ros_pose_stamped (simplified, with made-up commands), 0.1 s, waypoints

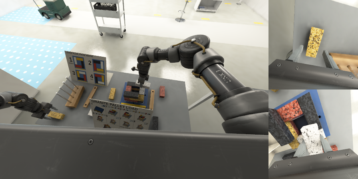R 556 -44 176, -1 0 -100, 96 -28 -1, 45. L 300 677 73, 0 1 -100, 99 -17 0, 68. Base. Camera 119 3 801, 52 2 -86, 4 -100 0
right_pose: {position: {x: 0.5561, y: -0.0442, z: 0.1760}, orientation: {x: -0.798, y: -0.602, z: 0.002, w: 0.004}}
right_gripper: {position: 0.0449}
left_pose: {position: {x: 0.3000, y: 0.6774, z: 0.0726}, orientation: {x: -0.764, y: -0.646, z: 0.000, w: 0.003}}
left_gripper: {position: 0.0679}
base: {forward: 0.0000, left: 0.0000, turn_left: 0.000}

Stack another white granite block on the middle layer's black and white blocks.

right_pose: {position: {x: 0.5849, y: -0.0145, z: 0.1756}, orientation: {x: -0.748, y: -0.664, z: 0.002, w: 0.003}}
right_gripper: {position: 0.0349}
left_pose: {position: {x: 0.2993, y: 0.6771, z: 0.0725}, orientation: {x: -0.764, y: -0.646, z: -0.001, w: 0.002}}
base: {forward: 0.0005, left: 0.0000, turn_left: 0.000}
